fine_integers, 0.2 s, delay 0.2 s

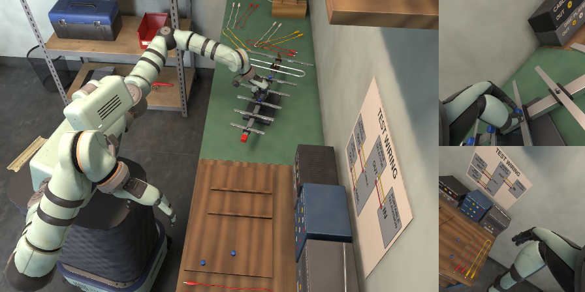R 483 -264 454, 0 0 -100, 100 0 0, 81, tips 13 -10 103, 18 89 104, 3 90 105. L 551 521 117, 1 0 -100, -98 -22 -1, 4, tips 14 -28 105, 13 -51 105, 5 -37 56. Base. Camera 747 -603 1134, -20 62 -76, 95 31 -1
48325,-26437,45398,-22213,-22169,18,8060,1263,-1037,10329,1783,8901,10427,340,8965,10527,55091,52128,11717,-24450,19619,-40,394,1403,-2754,10451,1294,-5139,10521,540,-3677,5599,0,0,0

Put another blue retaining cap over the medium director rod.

48343,-26411,45397,-22211,-22167,18,8060,1258,-1031,10331,1785,8895,10429,337,8960,10529,55124,52102,12038,-24516,19672,42,573,1378,-2647,10449,1293,-5250,10521,541,-3673,5520,5,-16,-2
